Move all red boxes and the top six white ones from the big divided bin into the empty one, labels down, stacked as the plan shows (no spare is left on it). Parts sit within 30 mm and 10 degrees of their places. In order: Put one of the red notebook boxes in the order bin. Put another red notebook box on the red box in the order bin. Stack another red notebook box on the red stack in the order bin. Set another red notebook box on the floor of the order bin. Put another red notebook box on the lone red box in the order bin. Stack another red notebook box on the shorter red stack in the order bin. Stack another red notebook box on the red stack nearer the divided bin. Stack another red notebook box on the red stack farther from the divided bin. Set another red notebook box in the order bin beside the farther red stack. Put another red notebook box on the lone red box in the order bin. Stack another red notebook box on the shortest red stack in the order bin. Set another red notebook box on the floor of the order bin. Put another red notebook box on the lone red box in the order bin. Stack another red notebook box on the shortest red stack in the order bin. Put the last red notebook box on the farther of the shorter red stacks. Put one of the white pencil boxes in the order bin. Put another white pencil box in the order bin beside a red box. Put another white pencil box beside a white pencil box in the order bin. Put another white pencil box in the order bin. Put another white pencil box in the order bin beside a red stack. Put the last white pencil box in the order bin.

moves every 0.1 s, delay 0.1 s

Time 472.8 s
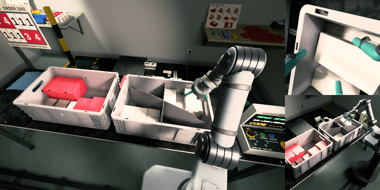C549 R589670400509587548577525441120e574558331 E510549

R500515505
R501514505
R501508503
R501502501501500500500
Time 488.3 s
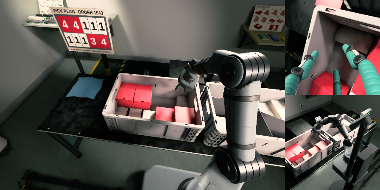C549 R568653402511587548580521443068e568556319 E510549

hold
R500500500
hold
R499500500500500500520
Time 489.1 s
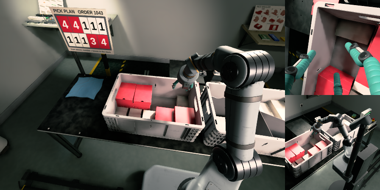C549 R562649401508589545572526436086e567554317 E510549

R470498499497516506500
R469497499496517506500
R469497499496517507500
R468498499497516507500
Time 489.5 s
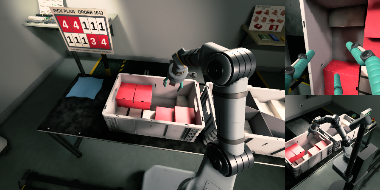C549 R549648400510592538552528419088e558554321 E510549

R469498499497516506500
R469497499496516506500
R469498499496516507500
R469498499497517507500
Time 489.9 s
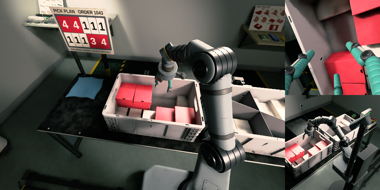C549 R535647400509595531527527408088e550556326 E510549

R469497499497517507500
R468497499497516507500
R469498499497515506500
R471498499497515506500
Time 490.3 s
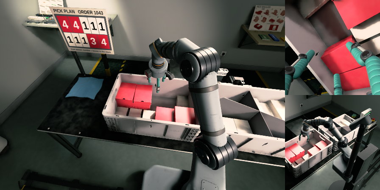C549 R522645399506597524501524403088e542559330 E510549

R476498499497512505500
R482499499498509504500
R490500500499505503500
hold
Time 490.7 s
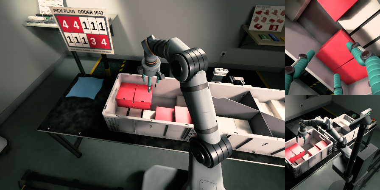C549 R512645399504598519483520404088e536561333 E510549

hold
hold
B500498500
B500494500
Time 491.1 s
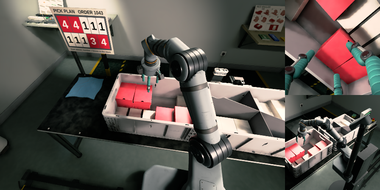C549 R512645399503598519482520404088e535561333 E510549

B500488500
B501482500
B501477500
B500472500
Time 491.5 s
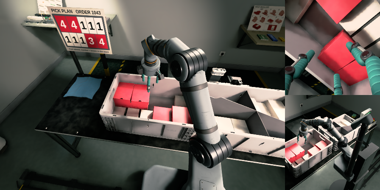C549 R512645399503598519482520404088e534561334 E510549

B501466500
B502461500
B501457500
B501453500
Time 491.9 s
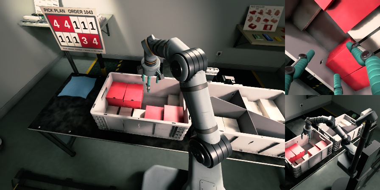C549 R512645399503598519482520404088e533561334 E510549

B502449500
B502445500
B502442500
B502438500
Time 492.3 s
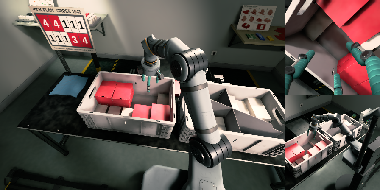C549 R512645399503598519482520404088e532561334 E510549

B502435500
B502432501
B502430501
B502429500
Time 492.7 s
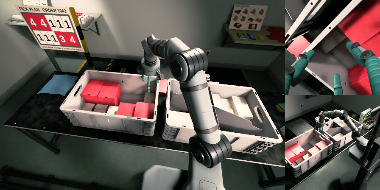C549 R512645399503598519482520404088e532561334 E510549

B502427500
B502426500
B502425500
B502426500
